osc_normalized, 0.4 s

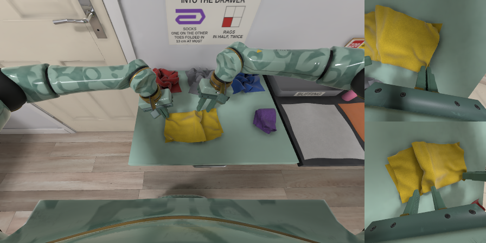R 486 -86 820, -12 28 -95, -8 95 29, 30. L 473 66 794, 1 -25 -97, -4 97 -25, 2. Base. Head 0 60. Camera 168 0 1271, 50 0 -87, 0 -100 0

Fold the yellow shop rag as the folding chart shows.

[0.021, -0.146, 0.026, -0.210, -0.097, -0.005, 0.45, 0.027, 0.148, 0.009, -0.091, 0.004, 0.000, 0.95, 0.000, 0.000, 0.000, 0.000, 0.000]
